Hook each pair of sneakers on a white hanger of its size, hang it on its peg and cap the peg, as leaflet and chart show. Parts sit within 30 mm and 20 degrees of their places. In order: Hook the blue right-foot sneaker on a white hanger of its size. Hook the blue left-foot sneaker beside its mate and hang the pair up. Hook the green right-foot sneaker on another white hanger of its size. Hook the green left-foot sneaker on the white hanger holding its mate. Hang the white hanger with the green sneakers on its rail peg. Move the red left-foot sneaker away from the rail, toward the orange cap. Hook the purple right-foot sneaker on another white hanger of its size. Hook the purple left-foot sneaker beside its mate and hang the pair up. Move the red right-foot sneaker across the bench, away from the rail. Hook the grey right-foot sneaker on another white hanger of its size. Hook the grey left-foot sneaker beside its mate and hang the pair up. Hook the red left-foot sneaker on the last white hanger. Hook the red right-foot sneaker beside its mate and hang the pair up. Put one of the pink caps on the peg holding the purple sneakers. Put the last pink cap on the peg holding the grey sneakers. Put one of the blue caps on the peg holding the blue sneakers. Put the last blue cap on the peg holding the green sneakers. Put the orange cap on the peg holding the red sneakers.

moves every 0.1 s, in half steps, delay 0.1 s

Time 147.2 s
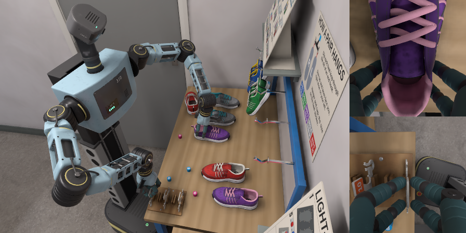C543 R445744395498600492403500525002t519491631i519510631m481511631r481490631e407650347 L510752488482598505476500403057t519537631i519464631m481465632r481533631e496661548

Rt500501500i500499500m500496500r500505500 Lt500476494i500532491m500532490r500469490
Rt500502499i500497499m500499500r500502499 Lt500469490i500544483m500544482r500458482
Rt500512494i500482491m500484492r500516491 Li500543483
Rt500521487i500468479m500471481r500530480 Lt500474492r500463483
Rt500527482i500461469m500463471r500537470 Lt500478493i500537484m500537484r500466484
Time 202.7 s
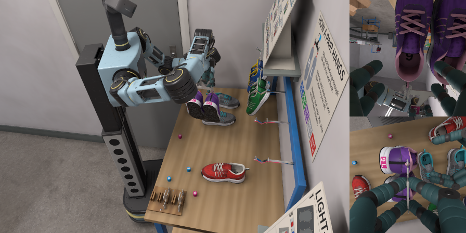C543 R515669490495599509541494591000t519494631i519506630m481507630r481494630e491619413 L514694511460528413591508460068t518543631i519458631m481458631r481542631e466700582

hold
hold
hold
R500498497498498499500
R505500494500496497500
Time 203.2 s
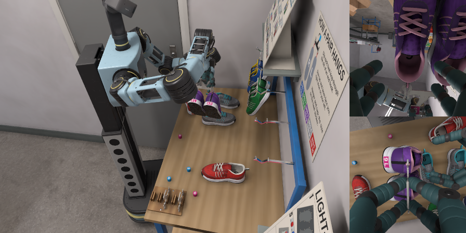C543 R515669490495599509541494591000t519494631i519506630m481507630r481494630e491619413 L514694511460528413591508460068t518543631i519458631m481458631r481542631e466700582

R513504490498490496500
R520506486498484496500
R524506481496478492500
R525504479495472490500
R528500479495466488500
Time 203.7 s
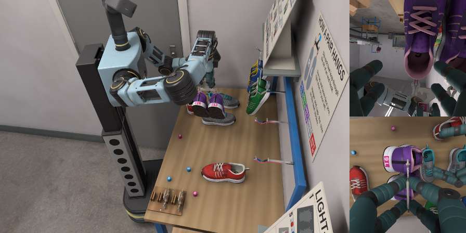C543 R519671487498600507530494595000t519494631i519506630m481507630r481494630e491620412 L514694511460528413591508460068t518543631i519458631m481458631r481542631e466700582

R527498481493460489500
R528496482492454488500
R527496484490452487500
R527494484489450485500e500494506
R526492485488450487500e499492504
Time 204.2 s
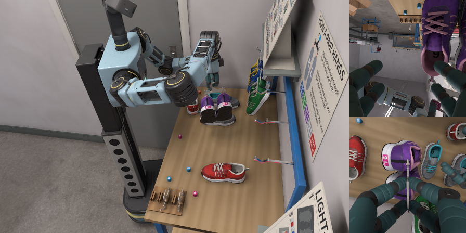C543 R526671482505600502496498600000t519494631i519506630m481507630r481494630e491622412 L514694511460528413591508460068t518543631i519458631m481458631r481542631e466700582

R524490487486450486500e500492506
R523490488485450487500e502496507
R524490487485450487500e502496507
R526490488485450490500e502498504
R528490489484450491500e504496508
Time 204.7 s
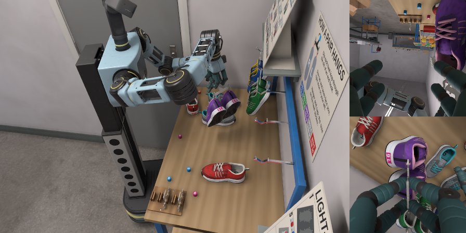C543 R533669479515599495458511590000t519494631i519506630m481507630r481494630e491620413 L514694511460528413591508460068t518543631i519458631m481458631r481542631e466700582

R528492489482450490500
R529492488481450489500
R532492487479452490500
R534492487479452490500
R534492487480454493500
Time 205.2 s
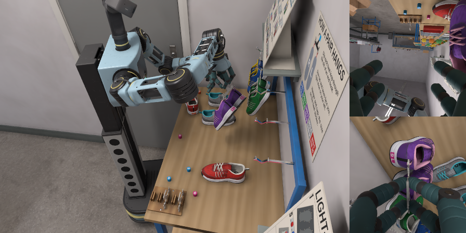C543 R540668476524596489429526565000t519494631i519506630m481507630r481494630e492620414 L514694511460528413591508460068t518543631i519458631m481458631r481542631e466700582

R534492487480456493500
R536494489481460494500
R535496490484466494500
R532496490485472496500e504496511
R529496491487478497500e502494510
